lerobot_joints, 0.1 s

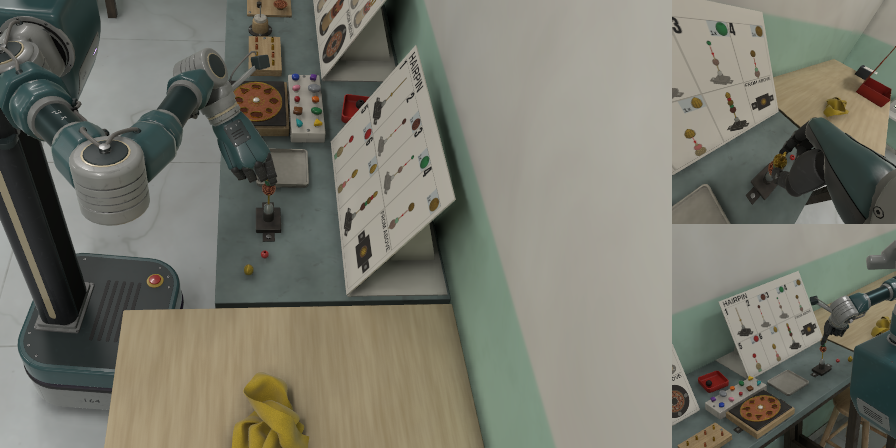R joints 103 52 -104 134 -123 100 -34, 472 -163 136, 28 18 -94, 51 -86 -1, 10, tips 15 30 124, 15 64 126, 7 45 63, -10 43 56, -22 42 51. Torso joints 663. Base. Camera 560 -1099 1069, 4 66 -75, 100 4 8
{"j1.pos": 103.4, "j2.pos": 52.1, "j3.pos": -104.1, "j4.pos": 134.4, "j5.pos": -123.2, "j6.pos": 100.4, "j7.pos": -34.1, "grip.pos": 10, "thumb_x.pos": 15.3, "thumb_y.pos": 29.8, "thumb_z.pos": 123.8, "index_x.pos": 15.2, "index_y.pos": 64.0, "index_z.pos": 125.8, "middle_x.pos": 6.8, "middle_y.pos": 45.0, "middle_z.pos": 62.8, "ring_x.pos": -10.1, "ring_y.pos": 43.1, "ring_z.pos": 55.8, "little_x.pos": -22.1, "little_y.pos": 41.8, "little_z.pos": 50.7, "t1.pos": 663.4, "forward.pos": 0.0, "left.pos": 0.0, "turn_left.pos": 0.0}

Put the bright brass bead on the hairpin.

{"j1.pos": 103.6, "j2.pos": 52.0, "j3.pos": -103.9, "j4.pos": 134.2, "j5.pos": -122.7, "j6.pos": 100.7, "j7.pos": -34.2, "grip.pos": 13, "thumb_x.pos": 15.3, "thumb_y.pos": 27.2, "thumb_z.pos": 123.9, "index_x.pos": 15.2, "index_y.pos": 65.9, "index_z.pos": 125.8, "middle_x.pos": 6.8, "middle_y.pos": 45.0, "middle_z.pos": 62.7, "ring_x.pos": -10.3, "ring_y.pos": 43.3, "ring_z.pos": 55.7, "little_x.pos": -21.8, "little_y.pos": 41.8, "little_z.pos": 50.6, "t1.pos": 663.4, "forward.pos": -0.1, "left.pos": 0.0, "turn_left.pos": 0.0}
